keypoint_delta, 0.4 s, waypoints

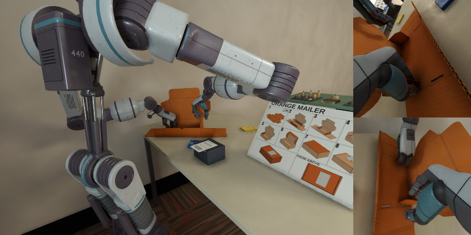R 138 354 1136, 18 97 15, -71 2 71, 39, tips 21 28 153, 30 88 154, 6 88 154. L -81 458 1234, 2 93 37, -100 0 4, 0, tips 20 -46 152, 26 -63 152, 6 -63 154. Base. Camera 481, -3 29 96, 100 9 0

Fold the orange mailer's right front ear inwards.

R510495458483504435506504516t500485500i500514500m500514500 L499518503493500499502500499t505472489i503515493m501510495 B500500499
